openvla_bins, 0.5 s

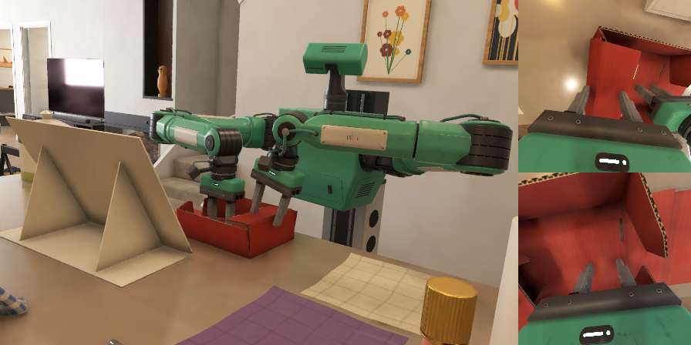R -98 130 1092, -6 98 19, -81 -16 57, 44. L 17 96 986, -25 91 33, -76 -40 52, 57. Base. Camera 1286, 6 -98 -20

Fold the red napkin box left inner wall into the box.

128 128 128 128 128 128 101 128 123 127 149 123 151 128 128 128 128
